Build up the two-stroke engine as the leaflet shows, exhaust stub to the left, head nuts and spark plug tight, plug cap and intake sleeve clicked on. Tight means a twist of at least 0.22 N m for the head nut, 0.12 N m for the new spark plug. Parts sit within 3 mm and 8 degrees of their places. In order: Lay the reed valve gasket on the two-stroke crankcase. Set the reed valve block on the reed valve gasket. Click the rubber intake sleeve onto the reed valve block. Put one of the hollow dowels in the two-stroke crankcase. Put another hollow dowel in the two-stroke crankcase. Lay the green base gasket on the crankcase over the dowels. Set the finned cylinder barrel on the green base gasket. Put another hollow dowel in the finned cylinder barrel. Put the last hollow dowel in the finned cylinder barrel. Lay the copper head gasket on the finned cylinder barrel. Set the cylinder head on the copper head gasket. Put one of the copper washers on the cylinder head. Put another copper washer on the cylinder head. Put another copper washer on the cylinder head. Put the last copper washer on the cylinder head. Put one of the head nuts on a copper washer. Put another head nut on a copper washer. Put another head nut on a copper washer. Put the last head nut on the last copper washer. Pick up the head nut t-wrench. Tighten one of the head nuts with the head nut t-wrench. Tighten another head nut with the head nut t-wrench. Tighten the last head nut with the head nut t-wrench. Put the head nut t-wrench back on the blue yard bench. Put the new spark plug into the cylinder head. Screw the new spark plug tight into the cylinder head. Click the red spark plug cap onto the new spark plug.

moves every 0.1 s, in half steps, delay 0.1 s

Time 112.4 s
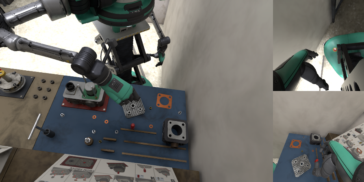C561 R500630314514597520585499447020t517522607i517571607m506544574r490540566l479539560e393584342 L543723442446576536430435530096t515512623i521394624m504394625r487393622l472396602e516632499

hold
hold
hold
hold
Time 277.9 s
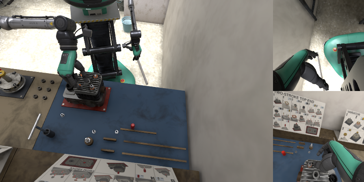C561 R446633325535592483465495406011t515529624i515565625m506543574r490540566l479539559e353596379 L499723457461576552443436551096t515512623i521394624m504394625r487393622l472396602e493633520

R391536456506474513500e423484555
R391542454506472513500e435488554
R398556459506472513500e452496546
R414572465505476511500e470504532
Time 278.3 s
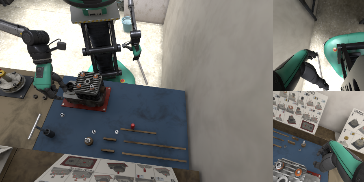C561 R424642316528596493485498401011t515529624i515565625m506543574r490540566l479539559e339593390 L499723457461576552443436551096t515512623i521394624m504394625r487393622l472396602e493633520

R441594474503480508500e486518518
R466604486503486506500e501524504
R485598494501490506500e508526497
R496582500500494504500e513524492
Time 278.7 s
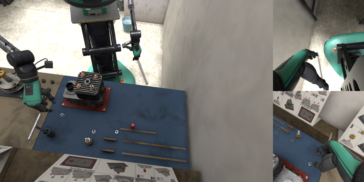C561 R412662311522597500498500400011t515529624i515565625m506543574r490540566l479539559e338598391 L499723457461576552443436551096t515512623i521394624m504394625r487393622l472396602e493633520

R502560500500496502500
R502538500
R502518500
hold
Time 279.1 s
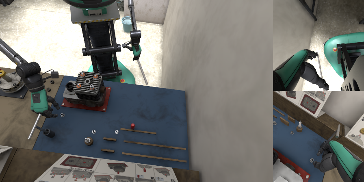C561 R412673311521598501501501400011t515529624i515565625m506543574r490540566l479539559e340601390 L499723457461576552443436551096t515512623i521394624m504394625r487393622l472396602e493633520

hold
hold
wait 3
R504510500
R508522499
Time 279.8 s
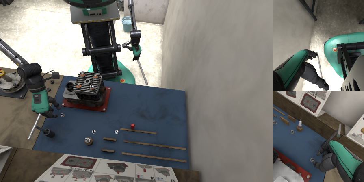C561 R412674311521598500501500400011t515529624i515565625m506543574r490540566l479539559e341601390 L499723457461576552443436551096t515512623i521394624m504394625r487393622l472396602e493633520

R508530499500498500500
R508534499
R504530500
R502520502
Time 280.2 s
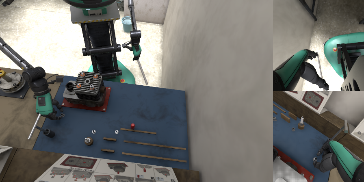C561 R414681311521598501502500400011t515529624i515565625m506543574r490540566l479539559e343604389 L499723457461576552443436551096t515512623i521394624m504394625r487393622l472396602e493633520

R500510500
R500504500
hold
Rt500503500i500497500
Rt500505500i501495500
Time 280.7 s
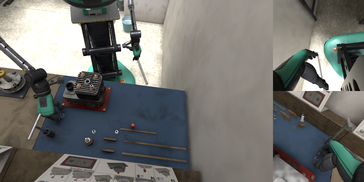C561 R414682311521598501502500400010t515529624i515565625m506543574r490540566l479539559e343605389 L499723457461576552443436551096t515512623i521394624m504394625r487393622l472396602e493633520

Rt500505500i501495500
Rt500505500i501495500
Rt500505500i500495500
Rt500505500i500495500
